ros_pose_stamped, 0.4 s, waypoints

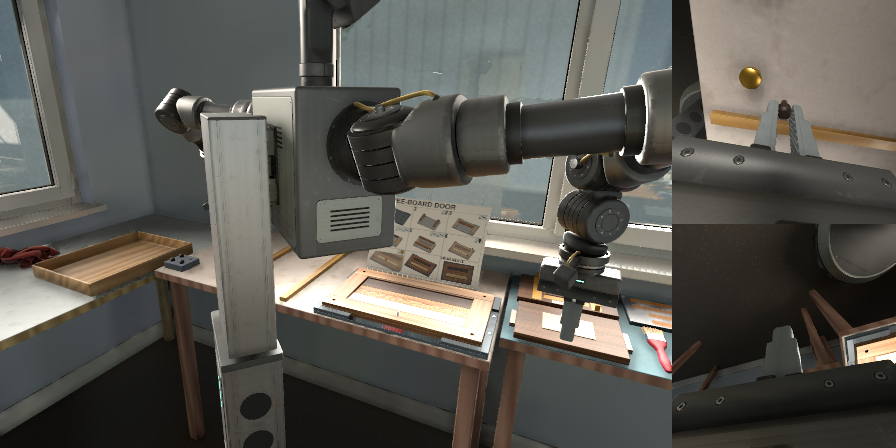R 380 -345 212, 0 0 -100, -59 81 0, 0. L -67 623 95, -1 0 -100, 78 63 0, 15. Base. Camera -207 -756 593, 35 89 -30, 93 -36 0
right_pose: {position: {x: 0.3805, y: -0.3446, z: 0.2121}, orientation: {x: -0.312, y: 0.950, z: 0.001, w: 0.000}}
right_gripper: {position: 0.0000}
left_pose: {position: {x: -0.0673, y: 0.6230, z: 0.0947}, orientation: {x: -0.429, y: -0.903, z: 0.001, w: 0.004}}
left_gripper: {position: 0.0148}
base: {forward: 0.0000, left: 0.0000, turn_left: 0.000}

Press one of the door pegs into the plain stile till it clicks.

right_pose: {position: {x: 0.3809, y: -0.3446, z: 0.2120}, orientation: {x: -0.312, y: 0.950, z: 0.001, w: 0.000}}
right_gripper: {position: 0.0001}
left_pose: {position: {x: 0.0629, y: 0.5335, z: 0.0933}, orientation: {x: -0.447, y: -0.894, z: 0.000, w: 0.002}}
left_gripper: {position: 0.0000}
